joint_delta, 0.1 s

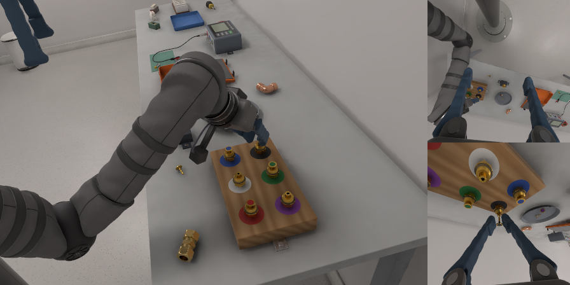R joints 23 -11 16 113 134 122 107, 605 -269 94, 59 6 -80, -20 98 -7, 15. L joints 117 16 -85 113 -97 111 -142, 340 -20 351, 0 0 -100, 41 91 0, 124. Camera 210 -630 522, 47 62 -63, 72 -68 -13

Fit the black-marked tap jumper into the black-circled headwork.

R496496504497505488502485
